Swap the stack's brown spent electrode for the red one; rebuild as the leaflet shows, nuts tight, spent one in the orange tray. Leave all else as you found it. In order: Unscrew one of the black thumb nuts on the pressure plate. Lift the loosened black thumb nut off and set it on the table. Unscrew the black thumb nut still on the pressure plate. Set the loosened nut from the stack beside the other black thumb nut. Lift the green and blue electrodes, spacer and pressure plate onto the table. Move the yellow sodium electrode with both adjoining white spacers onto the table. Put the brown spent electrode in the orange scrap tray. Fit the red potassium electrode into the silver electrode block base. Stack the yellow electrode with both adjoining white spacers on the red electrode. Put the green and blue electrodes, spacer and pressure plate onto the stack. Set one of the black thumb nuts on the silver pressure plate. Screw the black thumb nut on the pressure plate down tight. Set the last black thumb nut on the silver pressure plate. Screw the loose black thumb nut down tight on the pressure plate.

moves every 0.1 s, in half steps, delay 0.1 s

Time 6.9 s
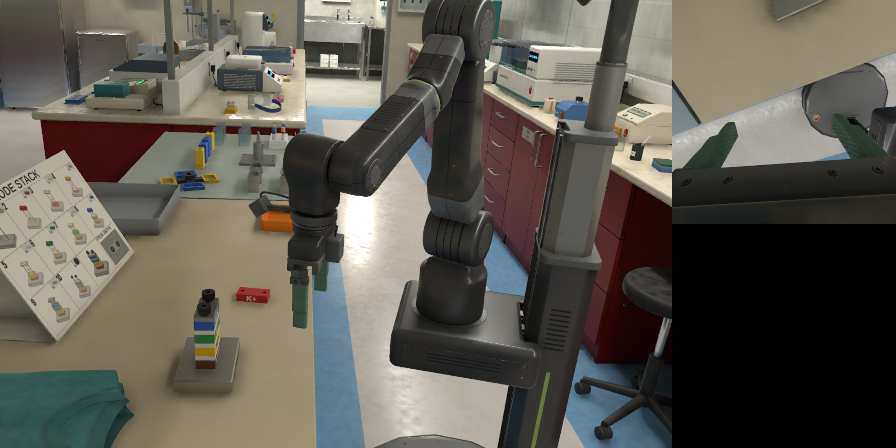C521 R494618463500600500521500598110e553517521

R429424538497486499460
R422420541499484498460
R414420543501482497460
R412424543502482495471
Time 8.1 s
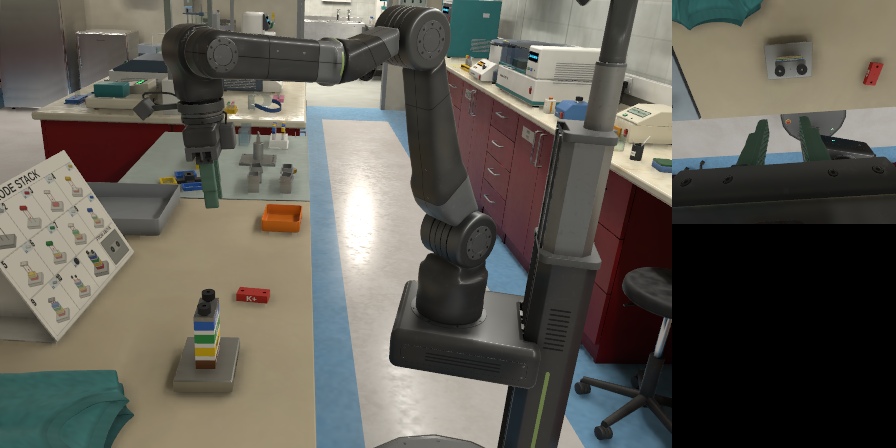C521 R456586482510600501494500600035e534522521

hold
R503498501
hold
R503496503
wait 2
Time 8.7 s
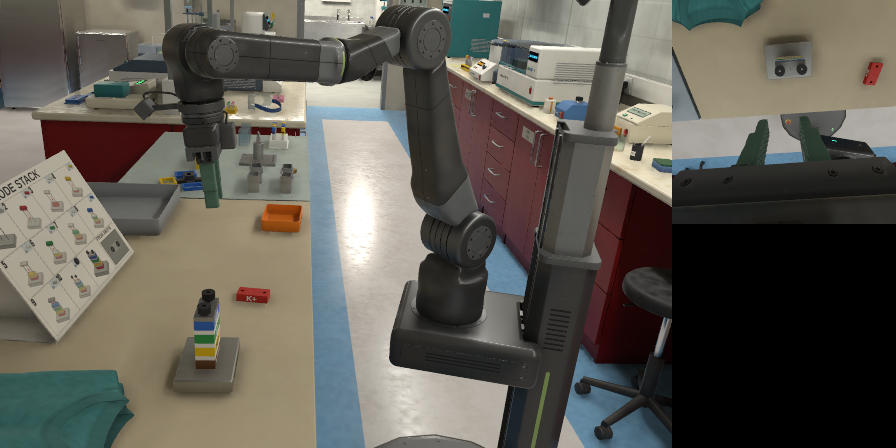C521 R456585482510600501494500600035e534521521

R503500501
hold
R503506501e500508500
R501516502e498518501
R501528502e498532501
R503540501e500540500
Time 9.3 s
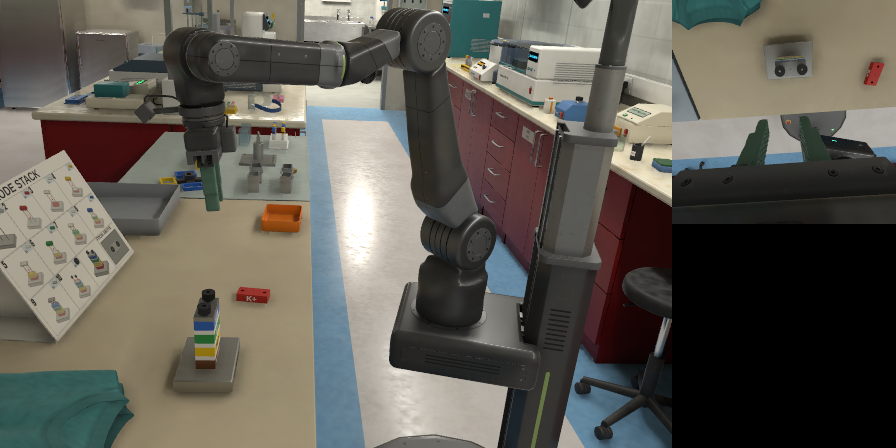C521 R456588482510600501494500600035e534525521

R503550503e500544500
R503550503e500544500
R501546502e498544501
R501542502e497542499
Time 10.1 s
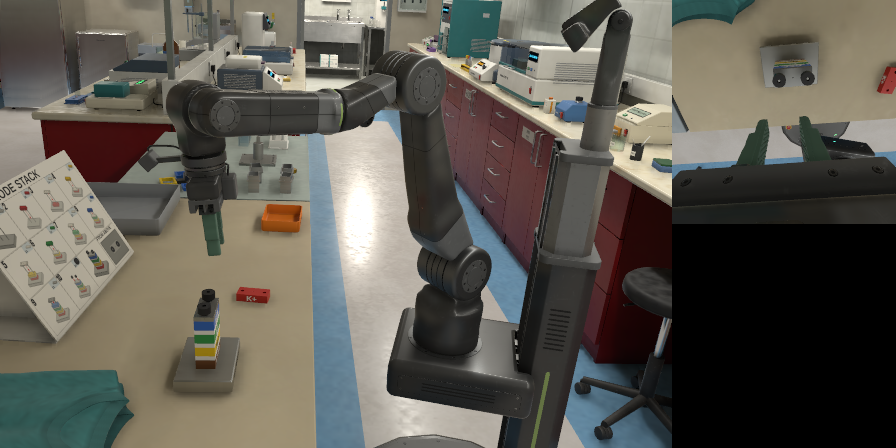C521 R456608482510600501494500600035e534544521

R501538502e500540500
R501536502e500540500
R503536503e500540500
R503540503e500542500
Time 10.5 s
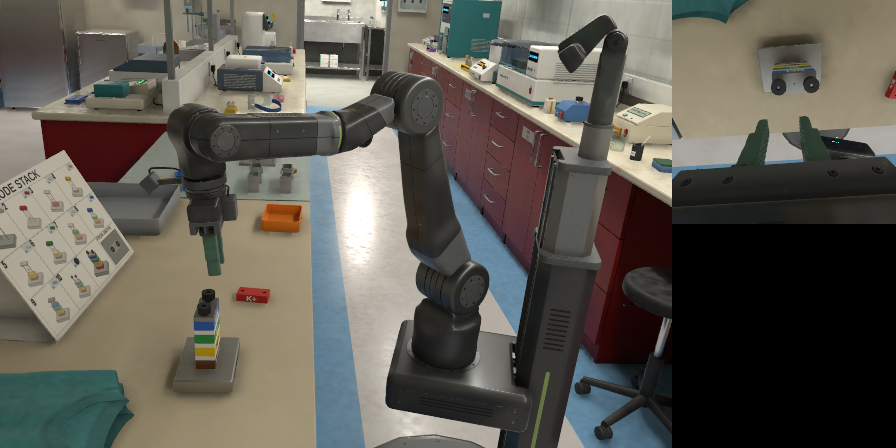C521 R456617482510600501494500600035e534552521

R503540501e500544500
R501532502e500544500
R501520502e500534500
R503508501e500516500
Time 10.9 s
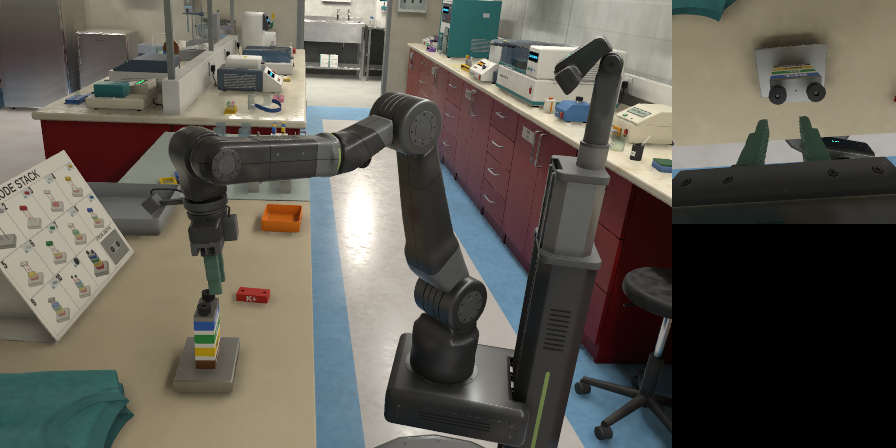C521 R456625482510600501494500600035e534561521

R503502501
hold
hold
hold
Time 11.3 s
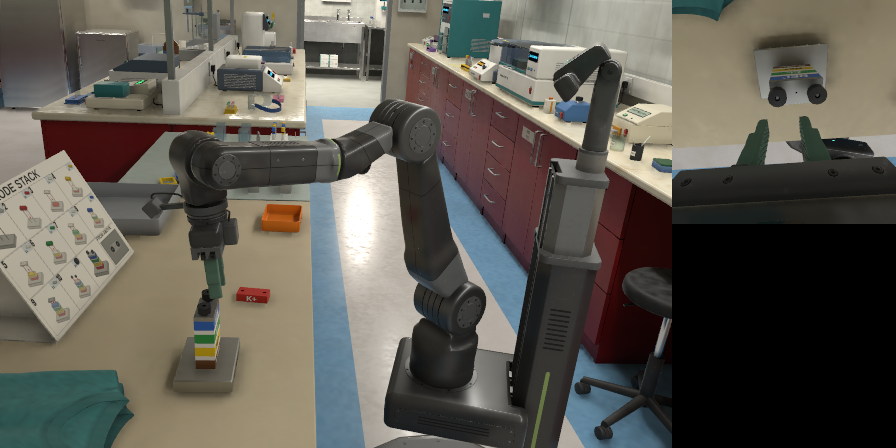C521 R456625482510600501494500600035e534561521

R481518495499502509500
R461538490499502518500
R470546491500502515500
R490540498499500507500
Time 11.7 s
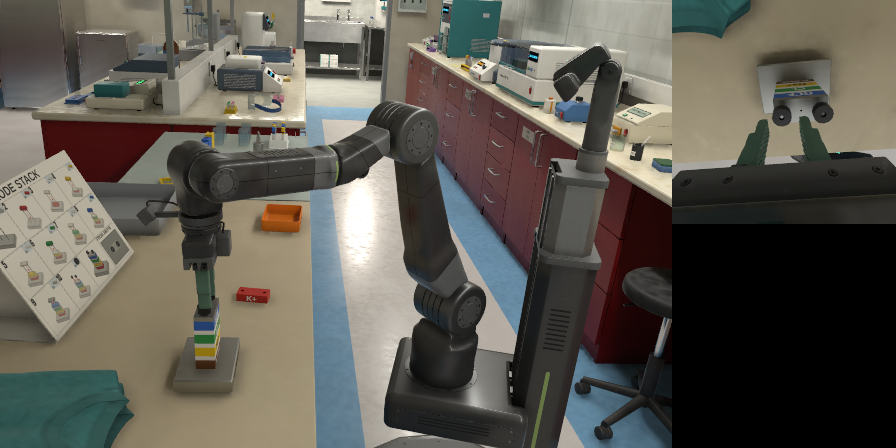C521 R450632481501600500495500600035e533562520

R501522502
hold
hold
R500500500500500500480
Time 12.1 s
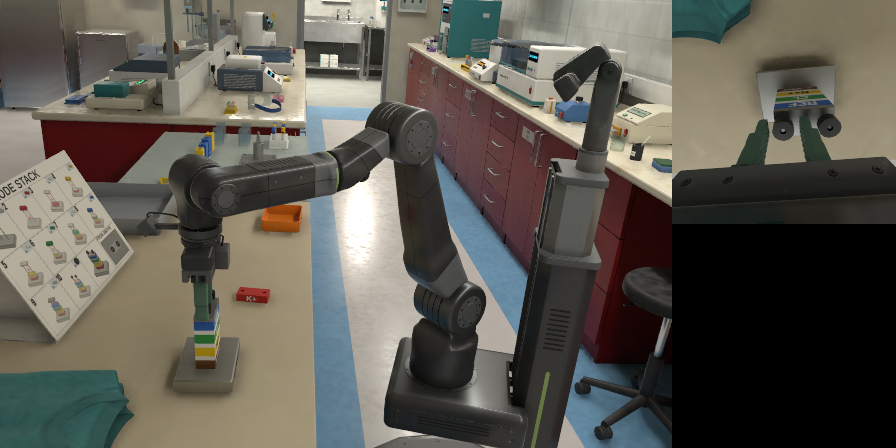C521 R450635481501600500495500600035e533562520

hold
R503498501
hold
hold
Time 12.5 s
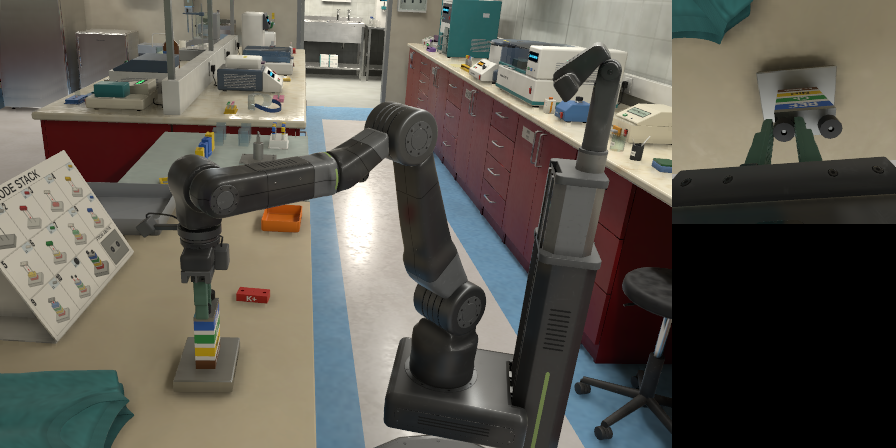C521 R450635480501600500495500600023e533562520

hold
R503498503501492502500
R503498503501452502500
R503498503500408500500
R503498503500388500500
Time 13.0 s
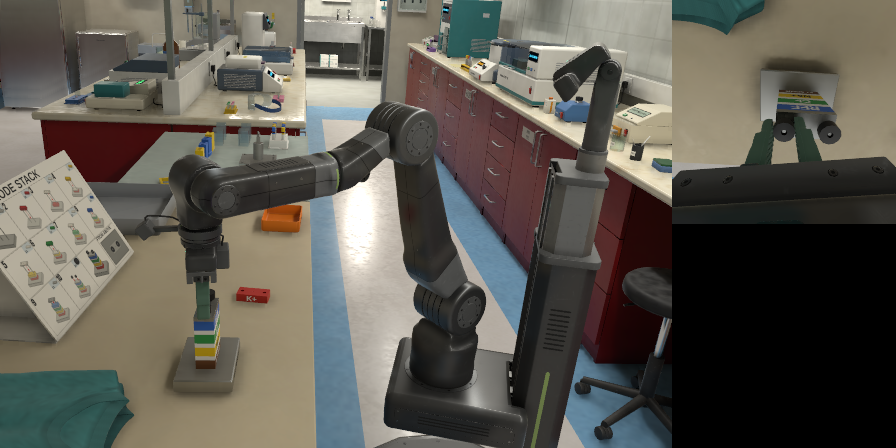C521 R450635480500600500461500592023e533562520

R503496503500384500500
R503496503500384500500
R502496504500384500500
R502496504500382500500
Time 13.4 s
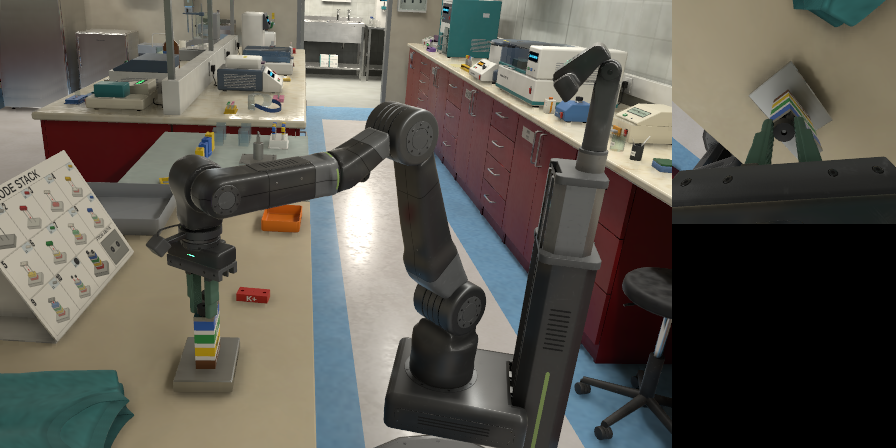C521 R450635480500600500405500530023e533562520

R502496504500382500500
R502496504500384500500
R502496504500384500500
R500496504500382500500
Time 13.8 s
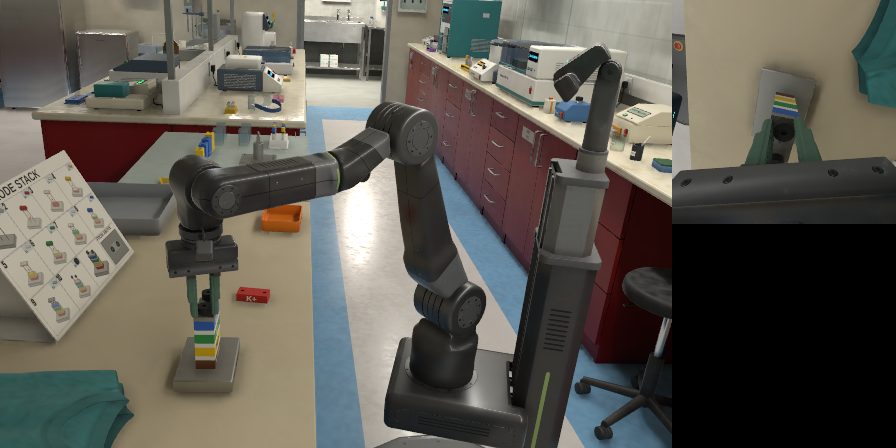C521 R450635480500600500416500446023e533562520

R500496504500382500500
R499496503500384500500
R499496503500384500500
R499496503500384500500
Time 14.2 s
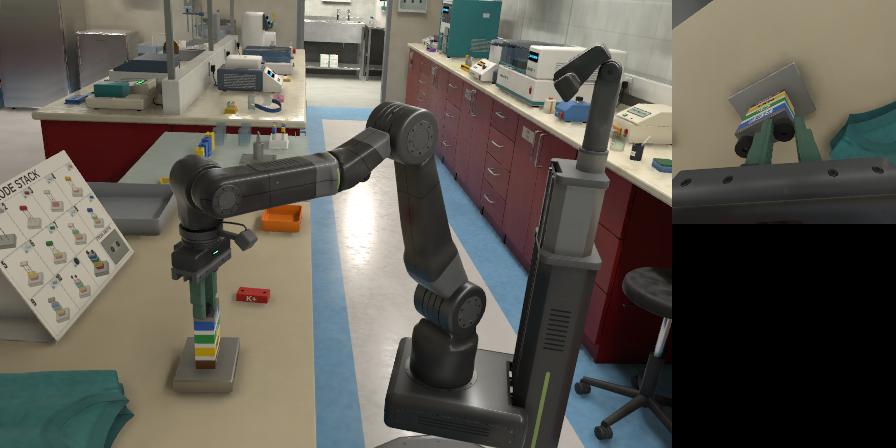C521 R450635480500600500487500401023e533562520

R499496503500392500500
R499496503500432500500
R499496503498474501500
hold
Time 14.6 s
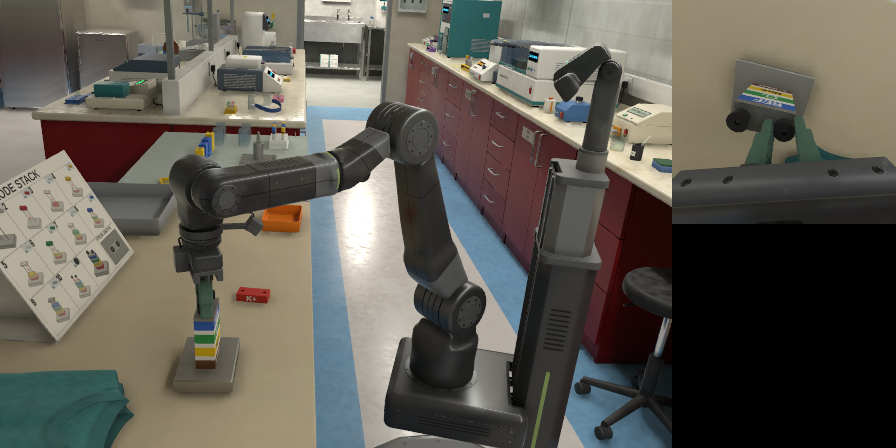C521 R450635481500600500538500408023e533562520

hold
R498496501500500500510
R498496501500500500509
hold
hold
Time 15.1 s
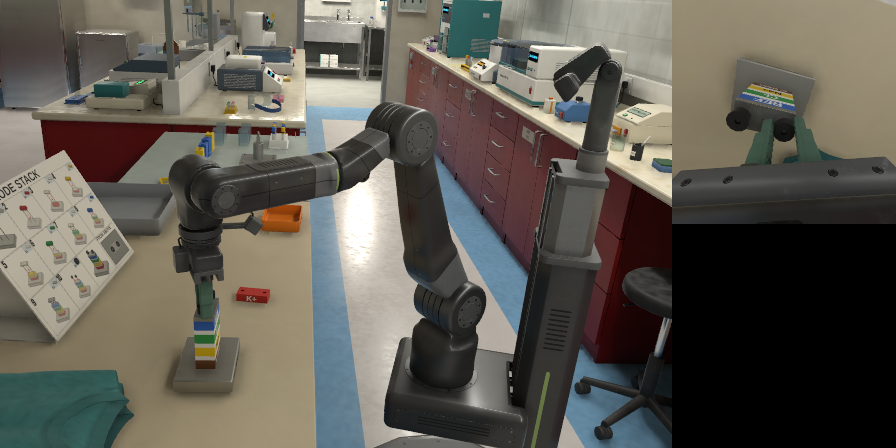C521 R450635481501600500538500408029e533562520

R501498502498508501500
R503498503498548501500
R503498503500592500500
R501498502500614500500
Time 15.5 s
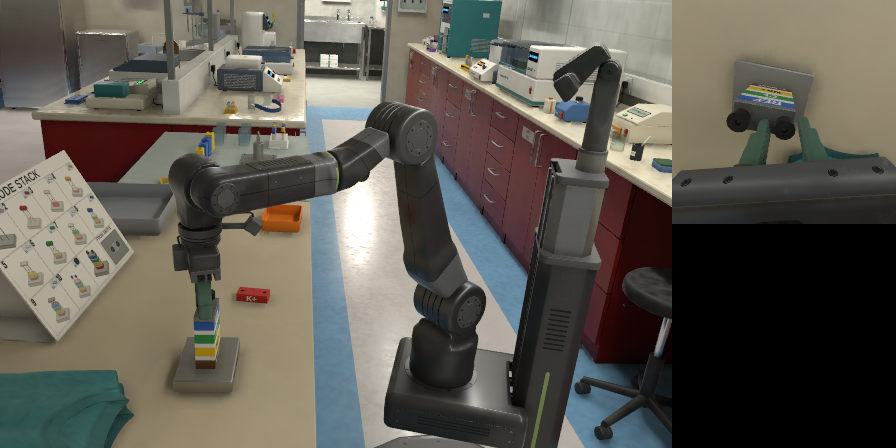C521 R450635481500600500514499401032e533562520

R500498500500618500500
R503498501500616500500
R503500501500616500500
R503498501500616500500
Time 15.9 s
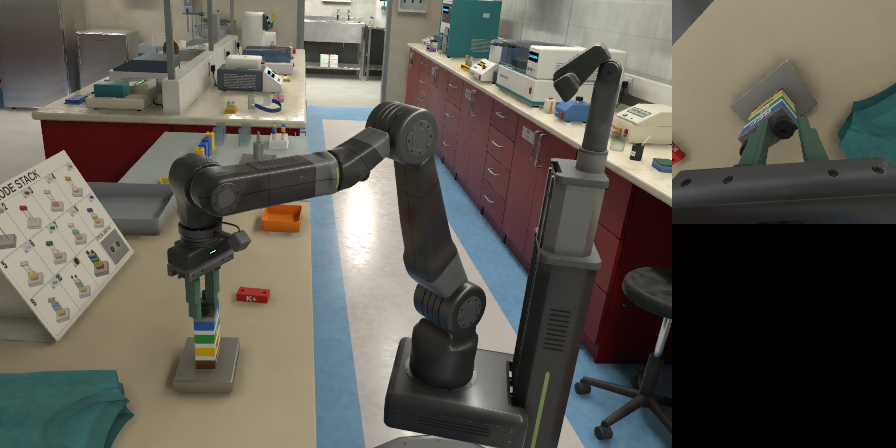C521 R450635481500600500433500426032e533562520

R501498502500618500500
R501498502500618500500
R501500502500616500500
R503498501500616500500
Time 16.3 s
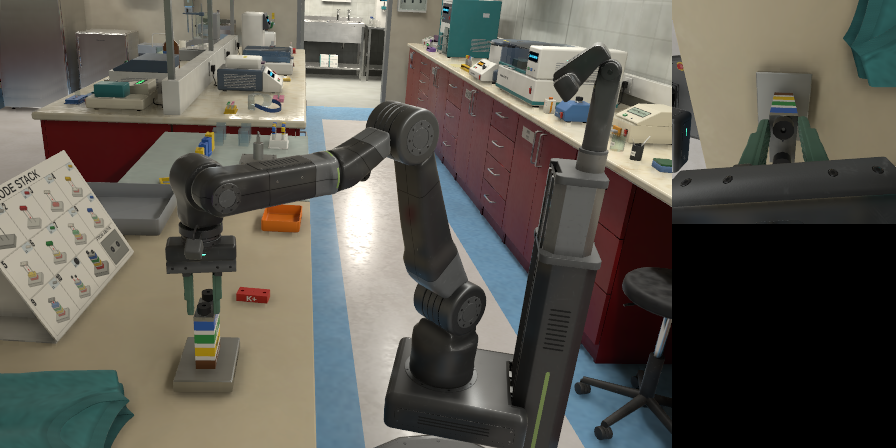C521 R450635481500600500400500505032e533562520

R503498501500616500500
R503498501500618500500
R501500502499618498500
R501498502499616498500
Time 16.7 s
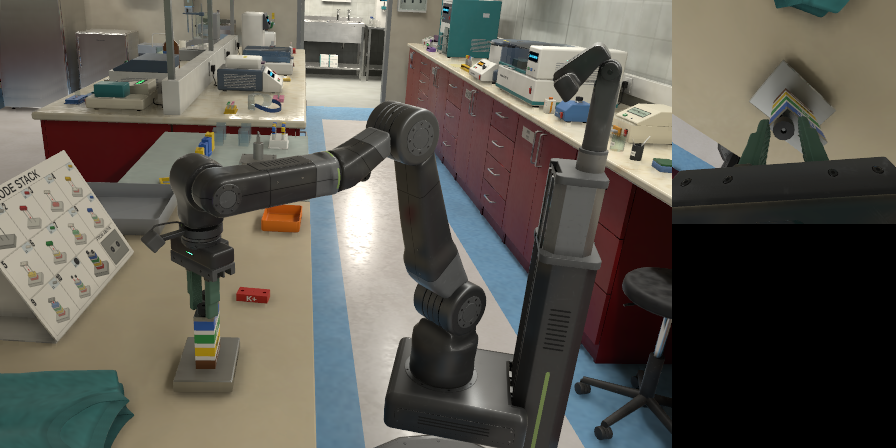C521 R450635481500600500440500580032e533562520

R501498502500616500500
R503498501500616500500
R503498501500618500500
R503498501500618500500
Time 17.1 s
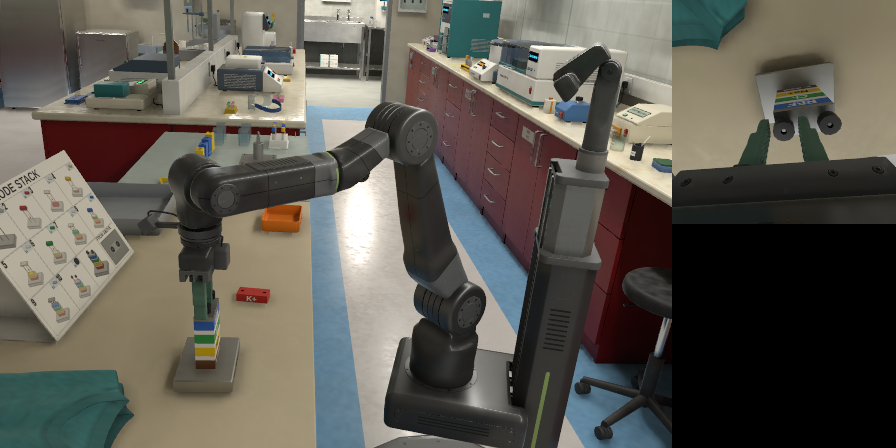C521 R450635481500600500524500597032e533562520

R503498501500616500500
R501498502500616500500
R501498502501618502500
R503500501501618502500
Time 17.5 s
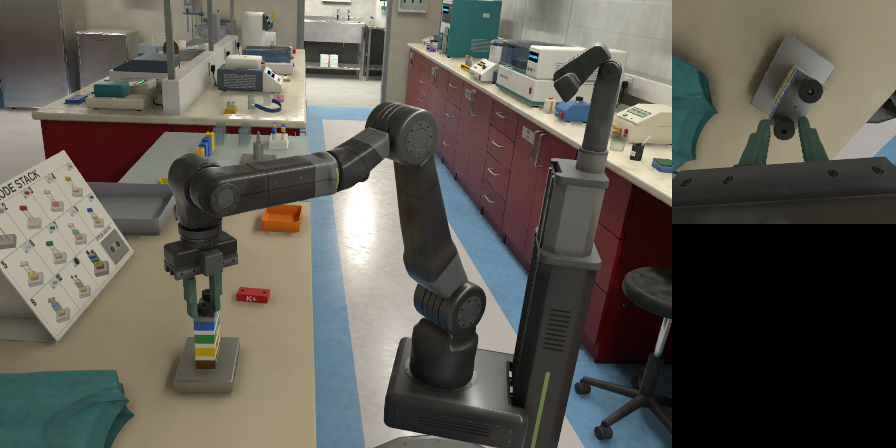C521 R450635481501600500590499543032e533562520

R503498501498616501500
R501498502498616501500
R501498502500608500500
R503498501500568500500
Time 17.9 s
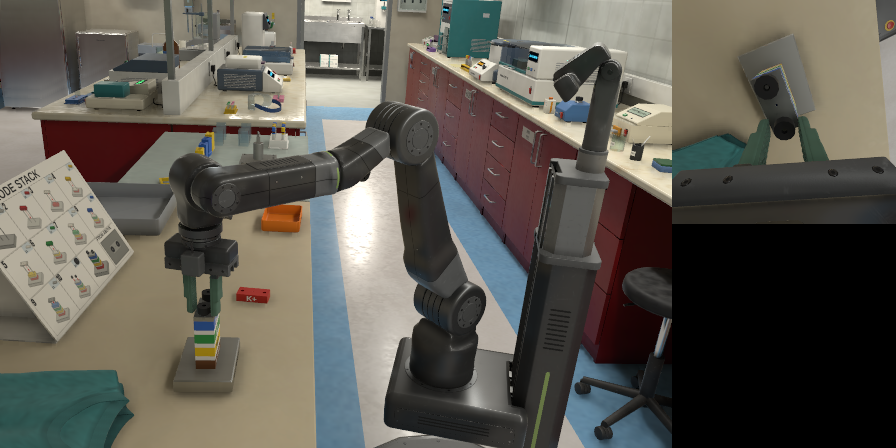C521 R450635481500600500591500459032e533562520

R503498501500524500500
R501498502500504500500
R501500502
R501500502500500500487
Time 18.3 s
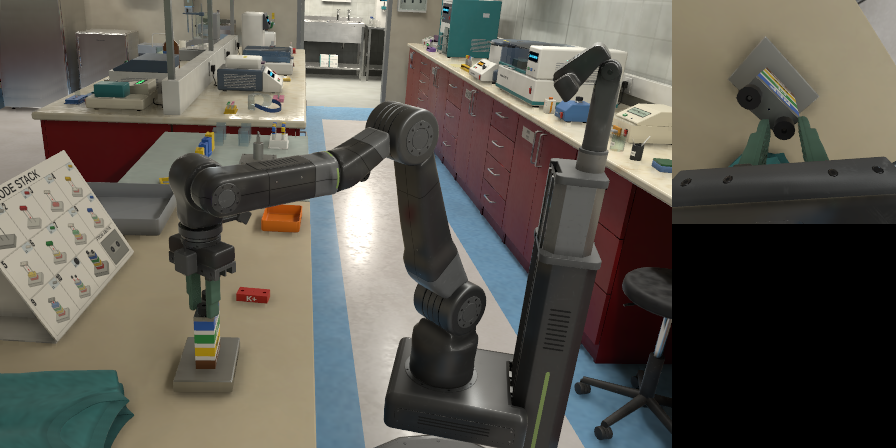C521 R450635481500600500581500441032e533562520

R503498501
hold
hold
R502498504500492500500
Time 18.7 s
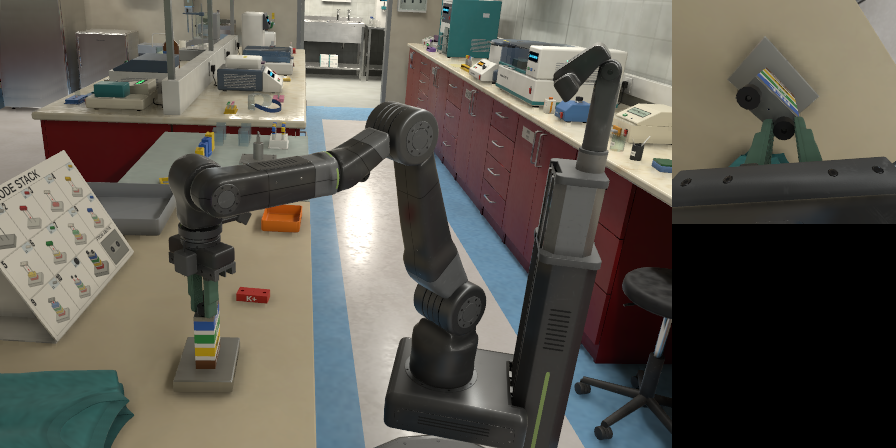C521 R450635480500600500581500441023e533562520

R502498504500450500495
R501498502500406500500
R501498502500386500500
R501498502500384500500
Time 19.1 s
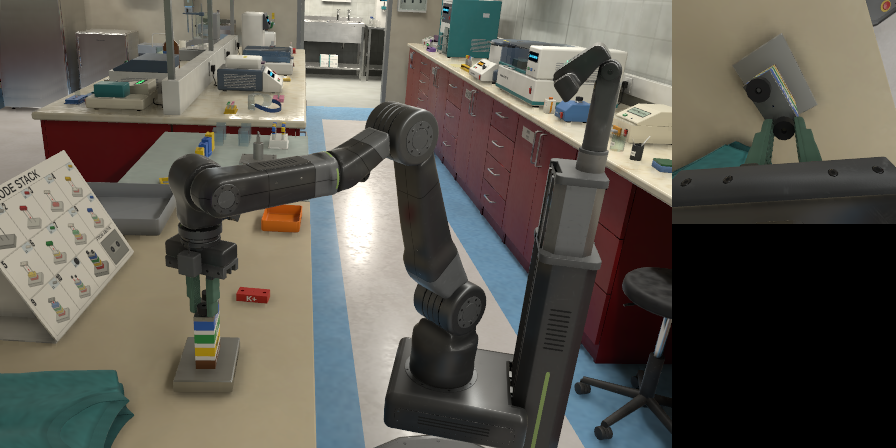C521 R450635480500600500599500484023e533562520

R501498502498384501500
R501498502498382501500
R501498502500382500500
R501498502501384502500
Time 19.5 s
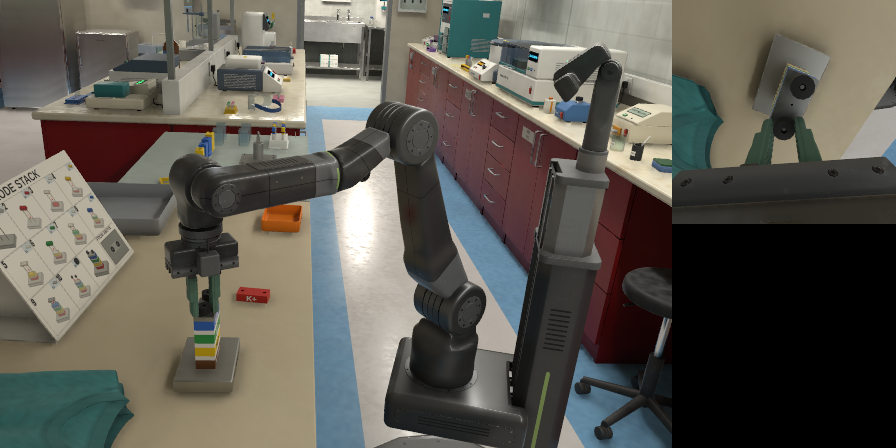C521 R450635480500600500575500566023e533562520

R501498502501384502500
R499498503500382500500
R499498503500382500500
R499498503500384500500
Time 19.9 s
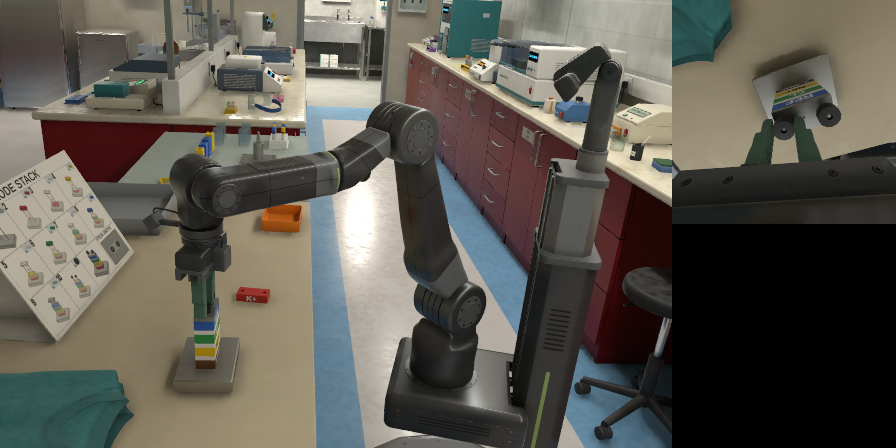C521 R450635480500600500497500600023e533562520

R501498502500384500500
R501498502500382500500
R501498502498382501500
R501498502498384501500
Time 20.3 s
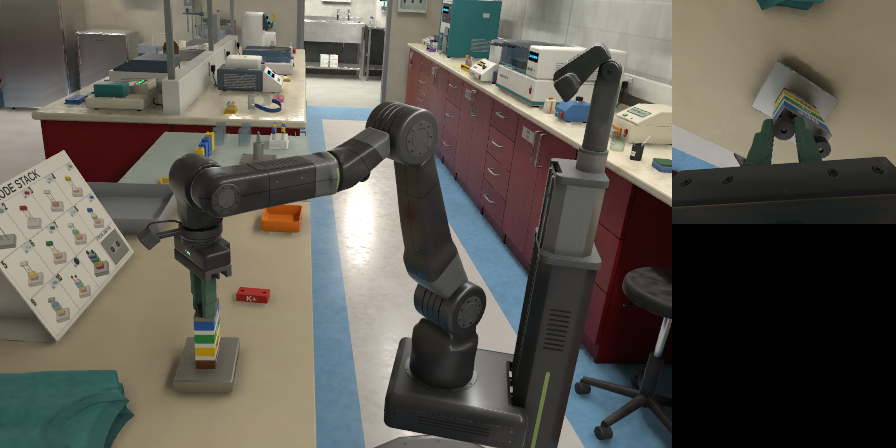C521 R450635481500600500421500561023e533562520

R501498502500384500500
R501498502500382500500
R501498502500382500500
R501498502500384500500
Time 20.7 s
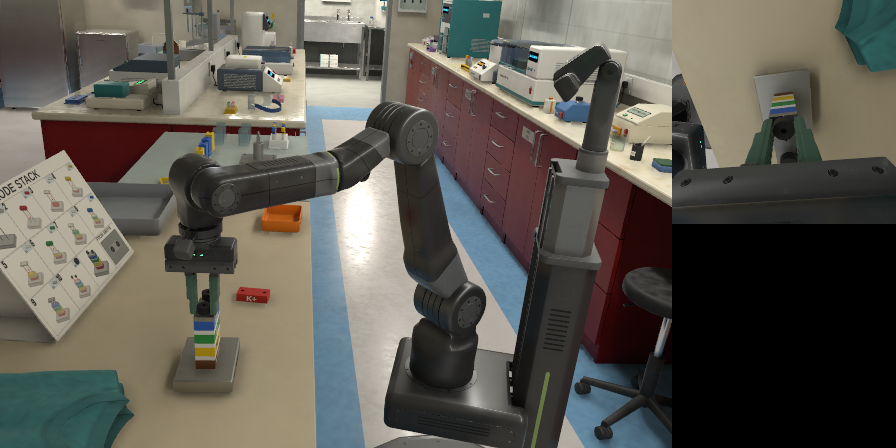C521 R450635481500600500403500477023e533562520

R501498502500384500500
R501498502500382500500
R501498502500382500500
R501500502500384500500
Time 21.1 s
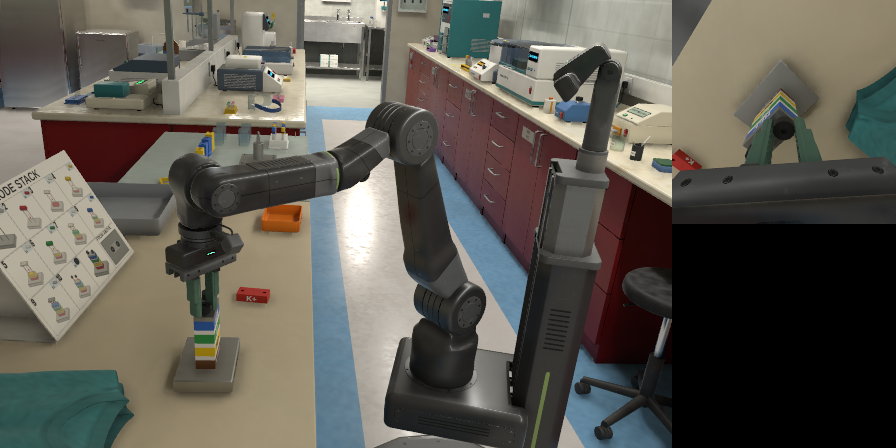C521 R450635481500600500456500410023e533562520

R501500502500384500500
R501500502500390500500
R501500502500432500500
R501500502500476500500
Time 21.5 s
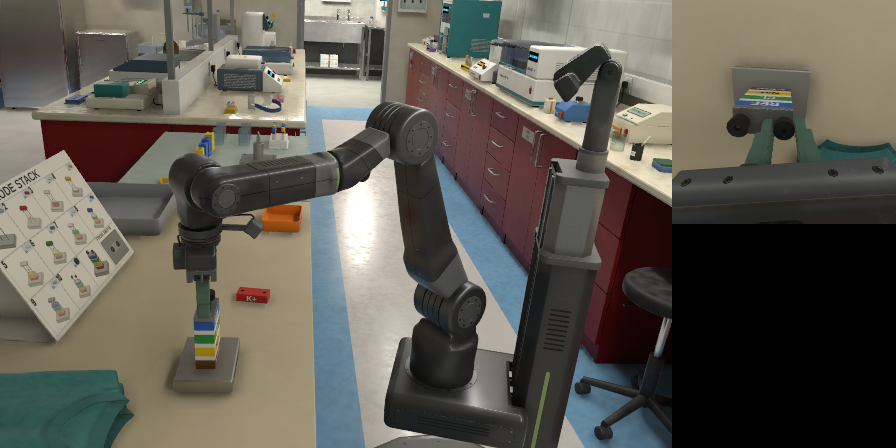C521 R450635480500600500534500406023e533562520

hold
hold
R501500502500500500510
R501500502500500500509
hold
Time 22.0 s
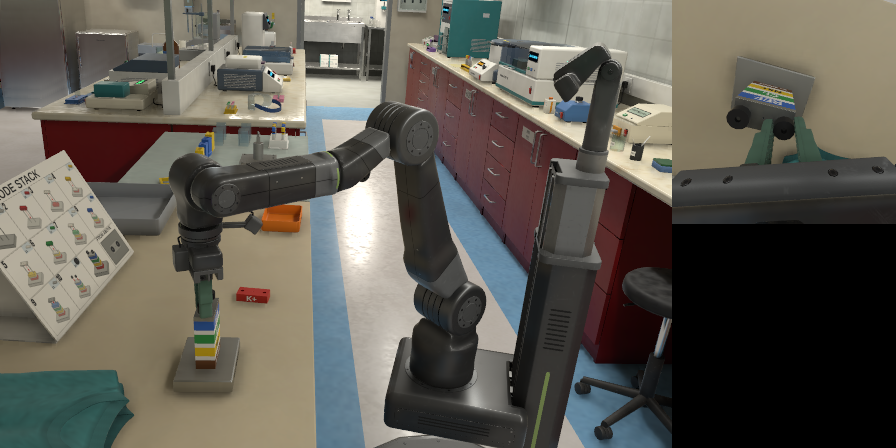C521 R450635480500600500539500408023e533562520

hold
hold
hold
R503498501498508501500
R503498501498548501500
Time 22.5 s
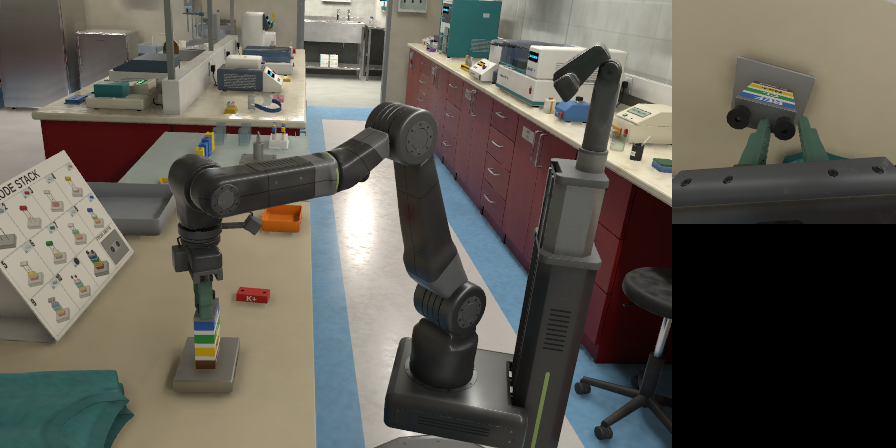C521 R450635481500600500538500407032e533562520

R503498503500592500500
R501498502500614500500
R501498502500618500500
R503498501500616500500
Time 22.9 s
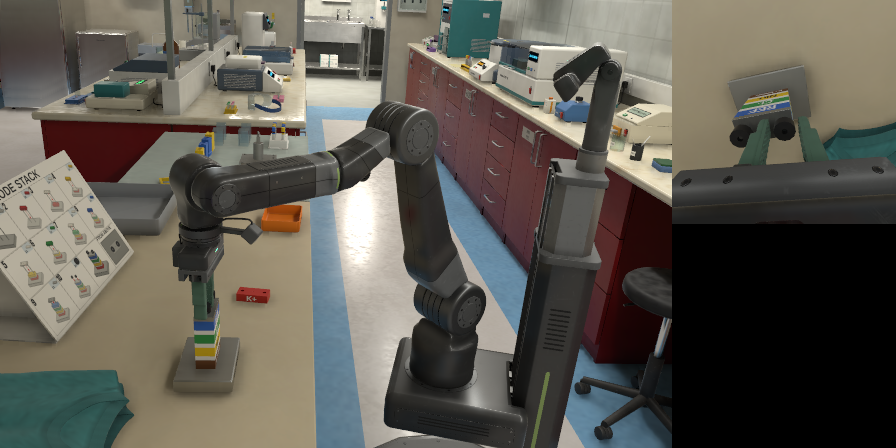C521 R450635481500600500471500404032e533562520

R503498501500616500500
R503498501500618500500
R501498502500618500500
R501498502500616500500
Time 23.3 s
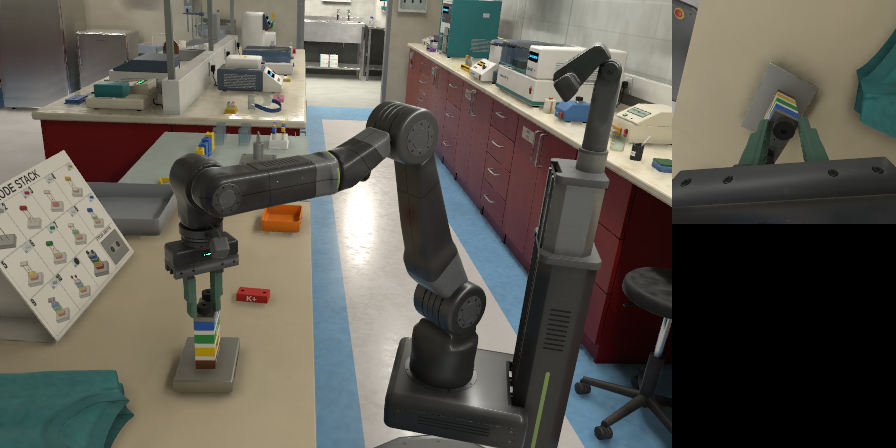C521 R450635481500600500408500462032e533562520

R501500502500616500500
R503500501500616500500
R503498501500618500500
R503498501500618500500
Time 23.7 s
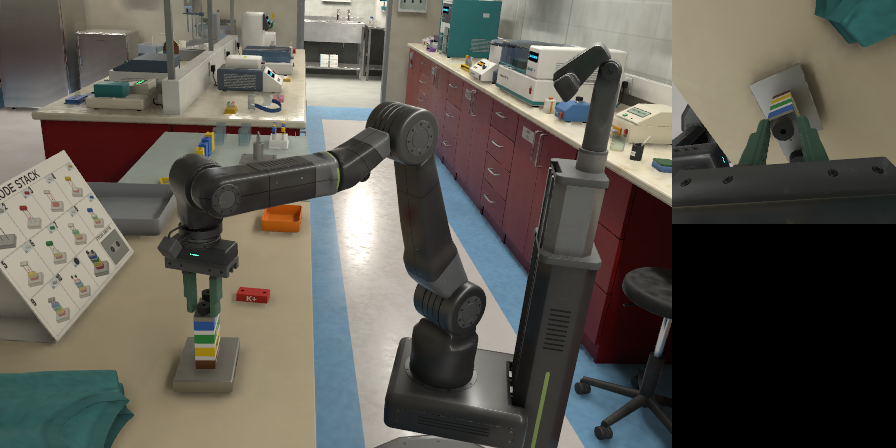C521 R450635481500600500412500547032e533562520

R501498502498616501500
R501498502498616501500
R501498502500618500500
R503498501500618500500
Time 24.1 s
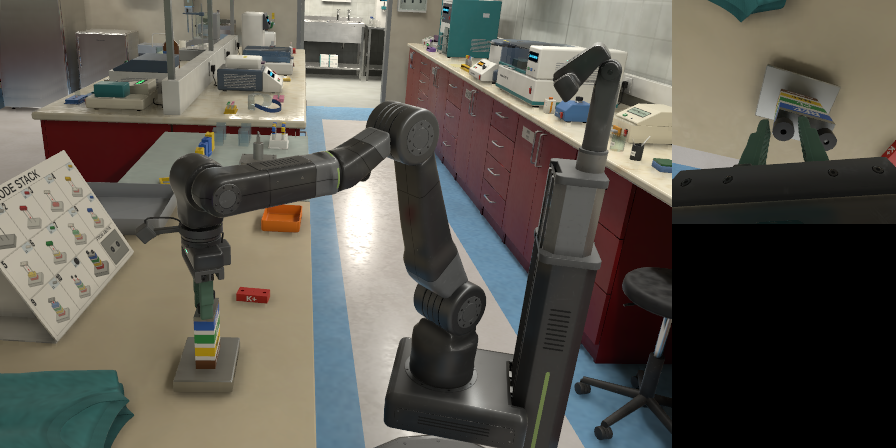C521 R450635481500600500480500598032e533562520

R503498501500616500500
R503498501498616501500
R501500502498616501500
R501498502500616500500
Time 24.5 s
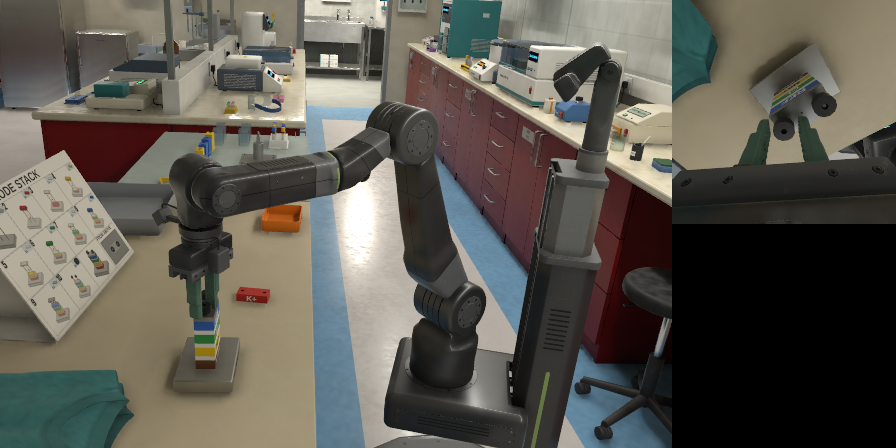C521 R450635480500600500563500578032e533562520

R501498502500618500500
R503498501500618500500
R503498501498616501500
R503498501498616501500
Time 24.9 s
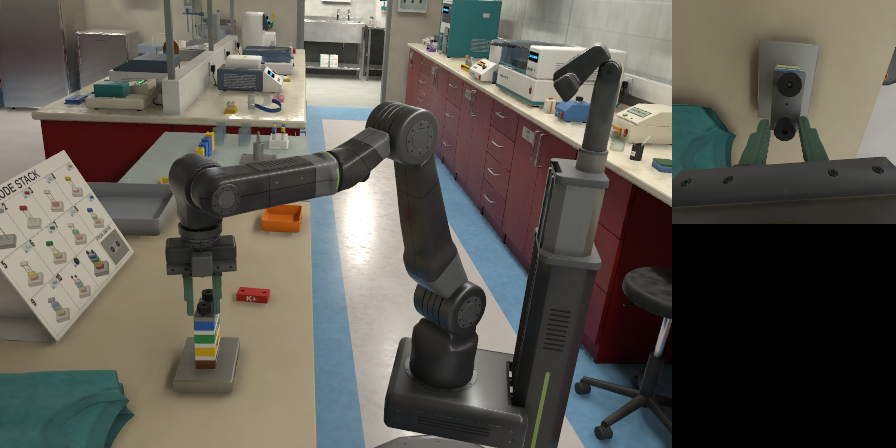C521 R450635481500600500600500501032e533562520

R501498502500610500500
R501500502500568500500
R501500502500524500500
hold
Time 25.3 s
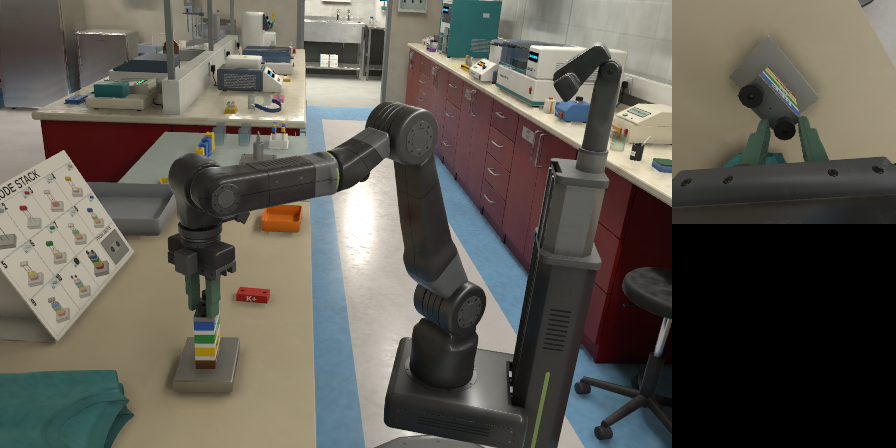C521 R450635481500600500581500441032e533562520

R503498501
R503498501500498500487
hold
hold
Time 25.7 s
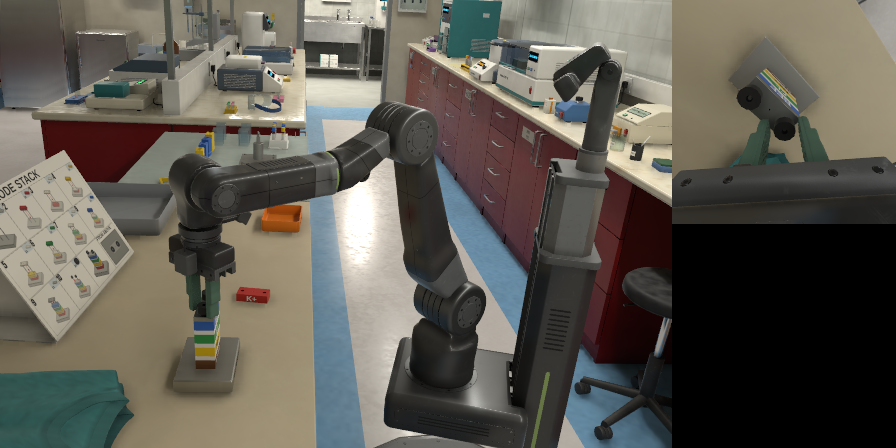C521 R450635481500600500581500441032e533562520

hold
hold
hold
R501498502500492500500
